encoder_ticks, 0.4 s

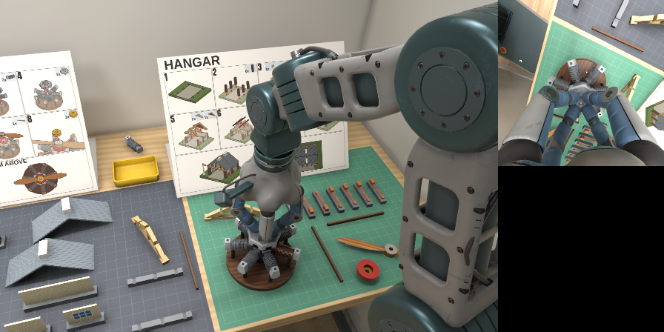R joints 2 -28 9 124 0 47 36, 506 130 108, 0 0 -100, 98 -18 0, 13, tips 0 -16 157, 16 0 158, 0 15 157, -15 0 158. Torso joints 574. Base. Camera 48 234 688, 72 -11 -68, -10 -99 5
2074,1726,2152,3459,2049,2580,2459,13,0,-16,157,16,0,158,0,15,157,-15,0,158,574,0,0,2048

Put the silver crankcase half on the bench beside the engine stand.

2072,1729,2115,3436,2049,2641,2458,0,0,-13,155,7,0,154,0,9,154,-7,0,154,574,0,0,2048
